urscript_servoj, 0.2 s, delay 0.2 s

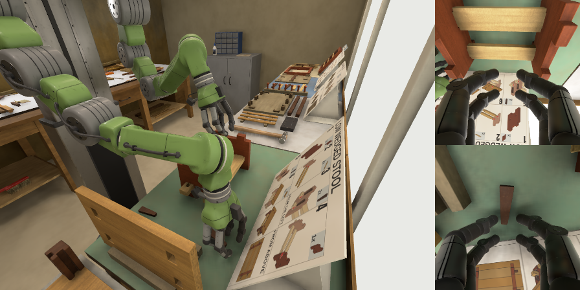R joints -6 30 7 54 147 99 76, 642 -149 23, 16 -3 -99, 17 98 0, 26, tips 18 -21 146, 18 21 147, -18 21 147, -18 -21 147. L joints -16 -18 53 91 131 127 60, 512 89 195, 40 -5 -91, 1 100 -5, 25, tips 18 20 147, 18 -21 146, -18 -21 146, -18 21 146. Torso joints 771. Base. Camera 774 -409 485, -43 74 -52, 88 48 -4
servoj([-0.1083, 0.5288, 0.1264, 0.9401, 2.5673, 1.7210, 1.3295]) # right
rq_move(202) # right
set_thumb([0.018, -0.021, 0.146]) # right
set_index([0.018, 0.021, 0.147]) # right
set_middle([-0.018, 0.021, 0.147]) # right
set_ring([-0.018, -0.021, 0.147]) # right
servoj([-0.2858, -0.3199, 0.9185, 1.5861, 2.2878, 2.2114, 1.0465]) # left
rq_move(204) # left
set_thumb([0.018, 0.020, 0.147]) # left
set_index([0.018, -0.021, 0.146]) # left
set_middle([-0.018, -0.021, 0.146]) # left
set_ring([-0.018, 0.021, 0.146]) # left
set_torso([0.771])
set_base([0.000, 0.000, 0.0000])

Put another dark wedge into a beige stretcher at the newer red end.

servoj([-0.1080, 0.5336, 0.1123, 0.9296, 2.5789, 1.6888, 1.3583]) # right
servoj([-0.2856, -0.3184, 0.9181, 1.5844, 2.2881, 2.2113, 1.0464]) # left
rq_move(203) # left
set_thumb([0.018, 0.021, 0.147]) # left
set_middle([-0.018, -0.020, 0.146]) # left
set_ring([-0.018, 0.021, 0.147]) # left
set_base([0.000, 0.000, 0.0001])
